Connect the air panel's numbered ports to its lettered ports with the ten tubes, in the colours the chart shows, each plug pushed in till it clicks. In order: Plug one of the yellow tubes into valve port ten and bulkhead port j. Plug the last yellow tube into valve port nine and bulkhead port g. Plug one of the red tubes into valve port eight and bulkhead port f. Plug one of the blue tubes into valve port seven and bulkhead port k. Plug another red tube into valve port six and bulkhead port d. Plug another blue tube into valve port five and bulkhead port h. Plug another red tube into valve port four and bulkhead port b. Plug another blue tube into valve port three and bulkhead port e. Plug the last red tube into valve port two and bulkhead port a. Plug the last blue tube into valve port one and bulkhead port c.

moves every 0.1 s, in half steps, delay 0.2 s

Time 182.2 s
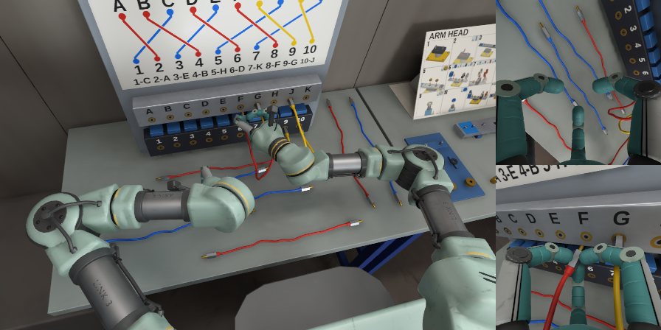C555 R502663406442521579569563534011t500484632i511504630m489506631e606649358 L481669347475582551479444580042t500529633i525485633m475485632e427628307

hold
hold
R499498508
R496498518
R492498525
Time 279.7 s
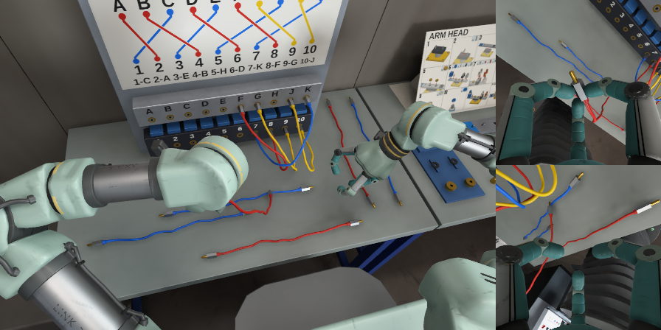C555 R563665357455589496551523417042t500471632i525514633m475514633e655633340 L481634334477588541510460591014t500517633i512493632m489493632e424594294

L621352545535472489500e633392503
L610360538535476489500e624410494
L589382524529480491500e601430488
L563410512522486494500
L534446503512492495500i499505498
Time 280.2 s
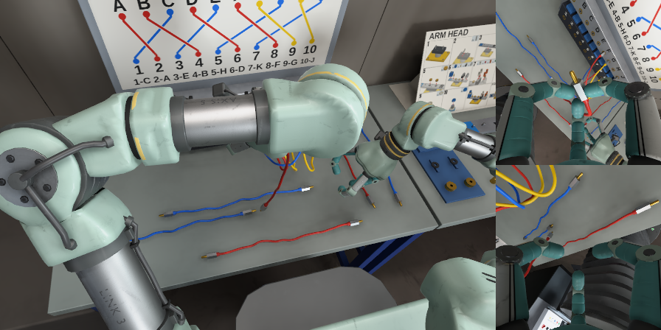C555 R564665357454589496551523417042t500471632i525514633m475514633e655633340 L508601345472577557487438577014t500517632i512493631m489493632e454566296

L512472497
L497494494
L493508495
L487528493
L479548492
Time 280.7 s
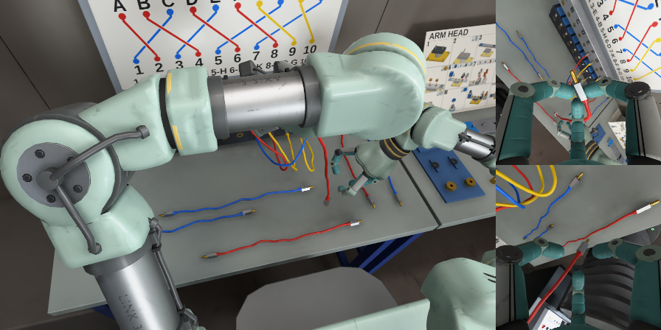C555 R563665357455589496551523417042t500471632i525514633m475514633e655633340 L514593346471574561482433572014t500517633i512493632m489493631e463559294

L469572491
R496498496 L461586490
R485502493 L452592486
R471506491 L442584485496500498500i499505499m502506496e442554522
R450512485 L428564483492500499500e427558509
